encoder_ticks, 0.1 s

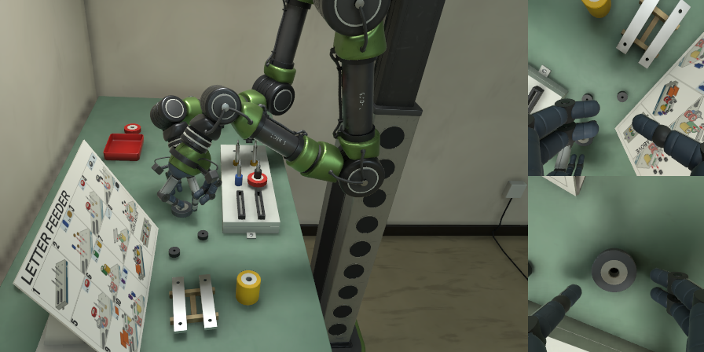R joints -32 4 95 41 -99 94, 387 54 45, -1 0 -100, 57 -82 0, 76, tips 0 -48 146, 12 46 147, -12 46 147. L joints 0 -20 141 -21 -86 -152, 362 259 177, 0 0 -100, 84 54 0, 32, tips 0 25 130, 12 -24 131, -12 -24 131. Torso joints 681. Base. Camera 324 1027 773, -13 -82 -55, -99 9 9
1684,2095,3128,2509,924,3121,76,0,-48,146,12,46,147,-12,46,147,2043,1822,3650,1811,1067,319,32,0,25,130,12,-24,131,-12,-24,131,681,0,0,2048

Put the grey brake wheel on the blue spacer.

1677,2111,3102,2509,936,3110,77,0,-47,146,12,46,147,-12,47,146,2043,1822,3651,1812,1067,319,32,0,25,130,12,-25,131,-12,-24,131,681,0,0,2048
